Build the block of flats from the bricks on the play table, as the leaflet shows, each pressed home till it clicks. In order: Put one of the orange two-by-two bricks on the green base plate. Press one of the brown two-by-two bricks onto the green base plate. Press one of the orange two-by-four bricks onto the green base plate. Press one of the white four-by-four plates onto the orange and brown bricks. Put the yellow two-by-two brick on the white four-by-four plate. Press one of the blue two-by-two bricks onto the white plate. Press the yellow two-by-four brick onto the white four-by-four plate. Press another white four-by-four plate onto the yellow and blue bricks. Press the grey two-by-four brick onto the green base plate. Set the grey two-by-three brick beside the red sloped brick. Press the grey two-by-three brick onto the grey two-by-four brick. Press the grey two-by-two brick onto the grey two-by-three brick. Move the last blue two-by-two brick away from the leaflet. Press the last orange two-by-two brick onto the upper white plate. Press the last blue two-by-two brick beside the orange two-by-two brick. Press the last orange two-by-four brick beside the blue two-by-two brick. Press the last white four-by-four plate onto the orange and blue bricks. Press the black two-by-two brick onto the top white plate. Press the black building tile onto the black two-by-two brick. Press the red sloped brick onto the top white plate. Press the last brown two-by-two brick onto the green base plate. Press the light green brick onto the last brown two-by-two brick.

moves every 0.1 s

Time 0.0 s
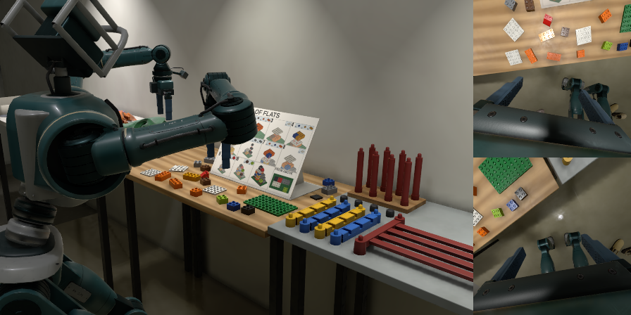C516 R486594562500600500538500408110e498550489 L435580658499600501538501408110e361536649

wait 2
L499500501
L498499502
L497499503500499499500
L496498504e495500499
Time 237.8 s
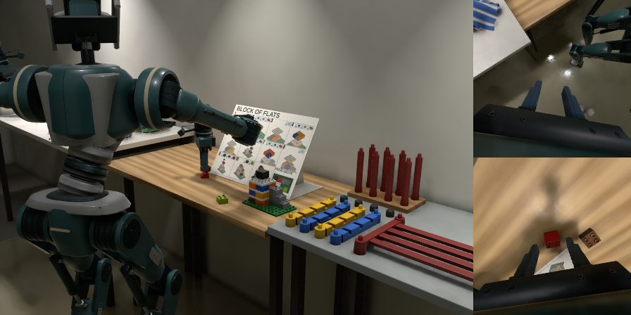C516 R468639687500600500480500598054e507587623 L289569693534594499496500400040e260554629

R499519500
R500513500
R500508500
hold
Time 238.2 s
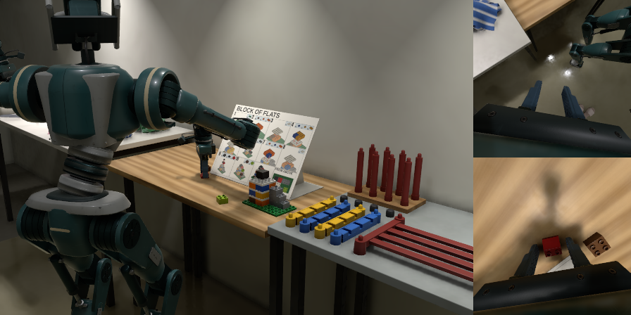C516 R467645686500600500480500598054e506589622 L289569693534594499496500400040e260554629

hold
R500500500500500500460
R500500500500500500460
R500500500500500500460
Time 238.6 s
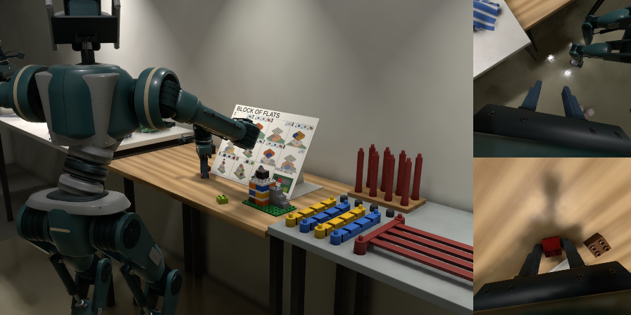C516 R467645687500600500480500598043e506589622 L289569693534594499496500400040e260554629

R500500500500500500460
R500500500500500500466
hold
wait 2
R500489500
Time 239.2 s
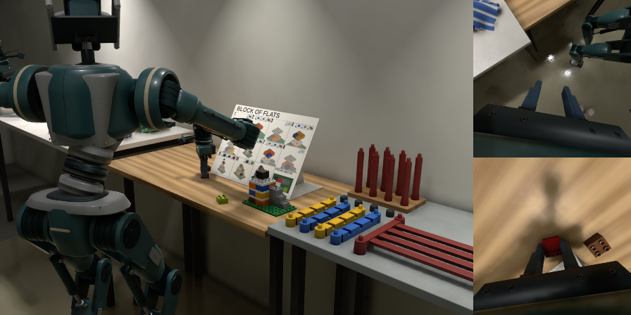C516 R467645687500600500480500598030e506589622 L289569693534594499496500400040e260554629

R501476500500499500500
R504464497500493500500
R507457494500487500500
R512457488500483500500
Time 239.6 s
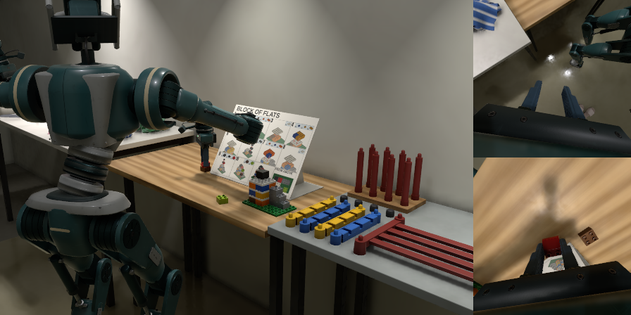C516 R469631685500600501471499596030e509584622 L289569693534594499496500400040e260554629

R518463483499482500500
R522470479499481500500
R523476477500481500500
R522482477500481500500
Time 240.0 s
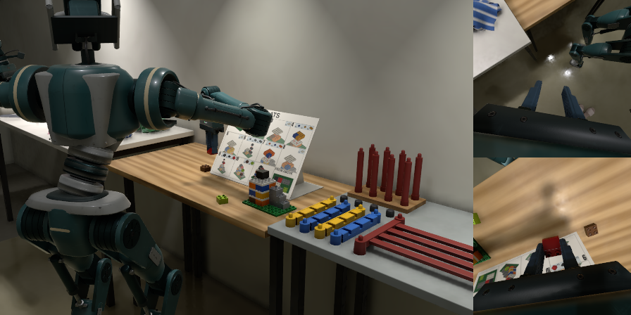C516 R477617677500600501446500584030e516576614 L289569693534594499496500400040e260554629

R521485477499482500500
R521488478499482500500
R520490478500482500500
R518491478500481500500
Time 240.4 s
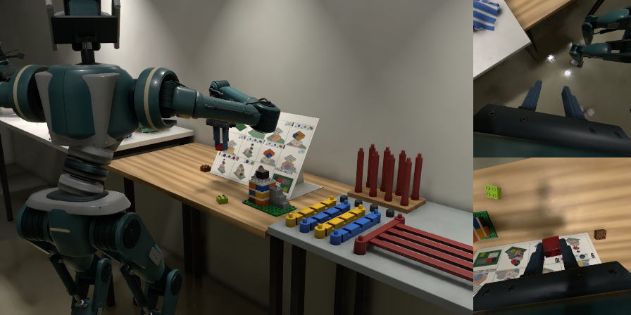C516 R486612667500600500425500566030e521570602 L289569693534594499496500400040e260554629

R517491478500481500500
R517491479500481500500
R516491479500482500500
R515492479499482500500
